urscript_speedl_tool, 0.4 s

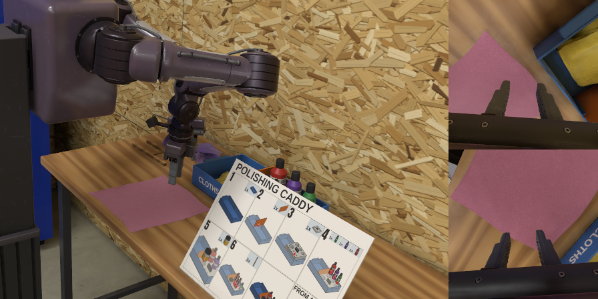R -77 731 1504, -6 100 6, 24 -5 97, 37. L -58 737 1667, 2 99 -13, 99 -4 -12, 39. Base. Camera 846, 3 39 92, 100 -8 0

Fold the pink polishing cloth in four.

speedl(in_tool([0.113, -0.059, 0.047, 0.10, -0.05, -0.65]), a=5) # right
rq_move(162) # right
speedl(in_tool([-0.033, -0.003, 0.045, 0.11, 0.06, 0.59]), a=5) # left
rq_move(165) # left
set_base([0.000, 0.000, 0.000])
